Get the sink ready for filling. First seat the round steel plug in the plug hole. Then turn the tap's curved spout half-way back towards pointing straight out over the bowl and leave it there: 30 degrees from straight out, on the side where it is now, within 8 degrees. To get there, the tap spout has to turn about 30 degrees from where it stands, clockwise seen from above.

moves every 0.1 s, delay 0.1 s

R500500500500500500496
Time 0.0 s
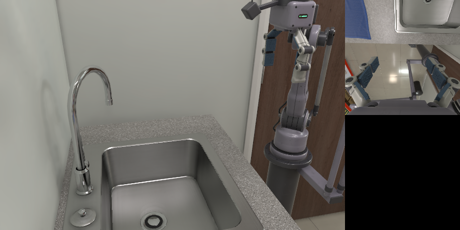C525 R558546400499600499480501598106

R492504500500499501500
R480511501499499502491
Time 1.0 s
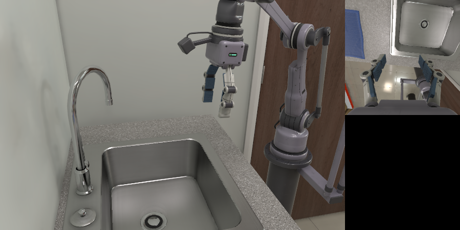C525 R519567402489599495471502596079

R453527502498496505500
R453528501499496505494
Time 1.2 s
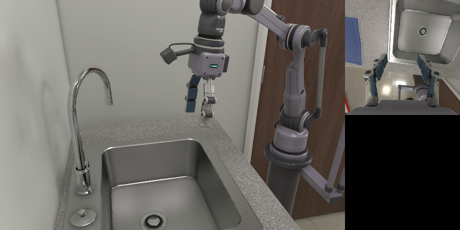C525 R509573403485599493468502595073

R454528501499497505500
R455529501499497505494
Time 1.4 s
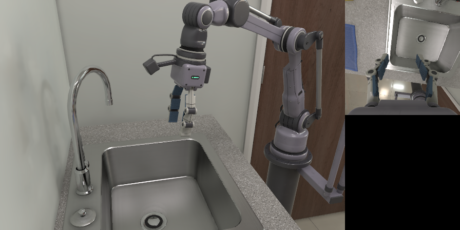C525 R497581403481598492465501594064

R455529501498497504500
R455530501498497504494
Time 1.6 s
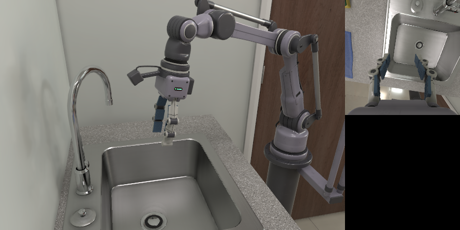C525 R487588403479597490463502593057

R455531500499496505500
R456531499499496505494
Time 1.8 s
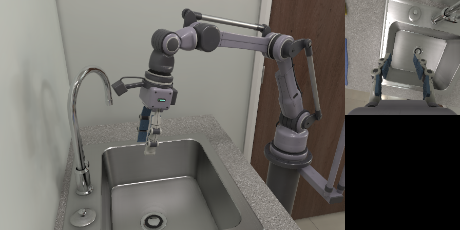C525 R480593403477597489460501592054

R457532500498497504500
R458534500498497504497
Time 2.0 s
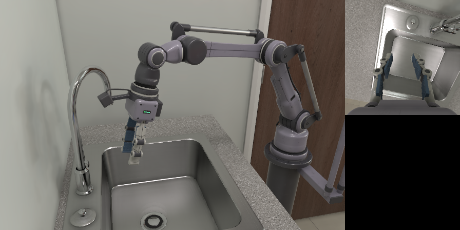C525 R468601403473595486458501591046

R459535499499497504500
R461537498499498504500
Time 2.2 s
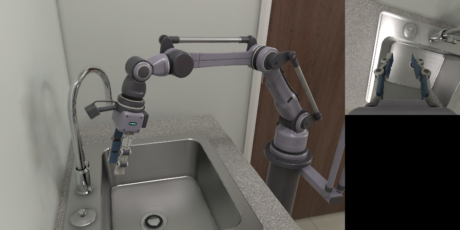C525 R461607403472595486456500590045

R464539497499498503500
R467540497
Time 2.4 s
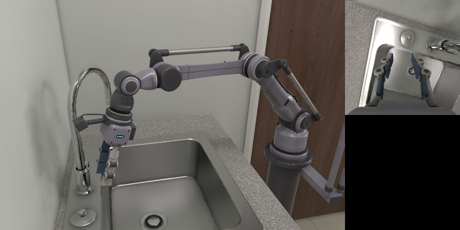C525 R452618403470594484454500589045

R474536496
R483529496
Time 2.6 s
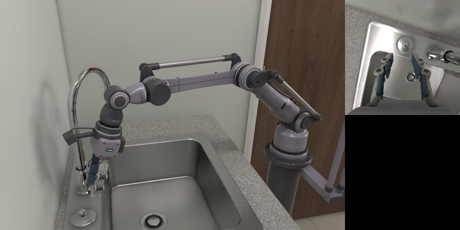C525 R447624402470594484454500589045

R491519497
hold
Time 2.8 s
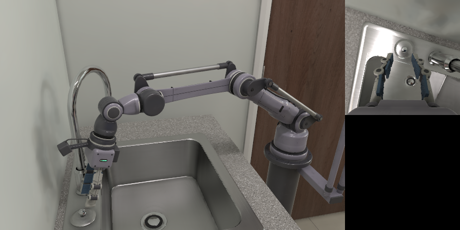C525 R445628401469594484454500589045

hold
hold
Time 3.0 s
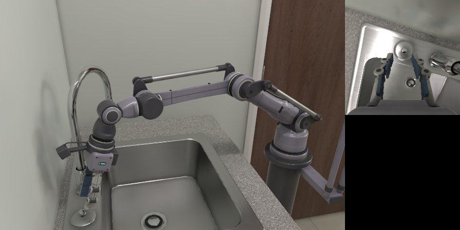C525 R445629401469594484454500589045

hold
R496507500500500500497
R492514500
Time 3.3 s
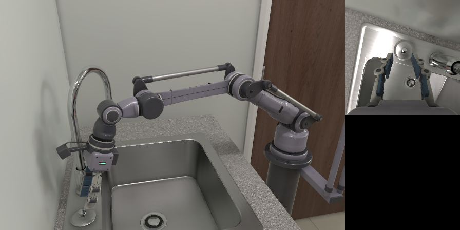C525 R445630401469594484454500589043

R491517500
R493515499
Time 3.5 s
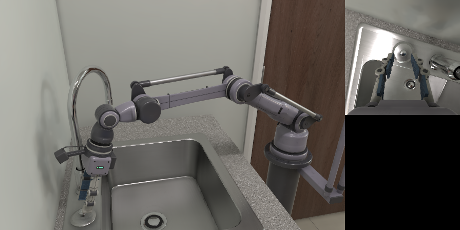C525 R442634401469594484454500589042

R494514498
R495512498
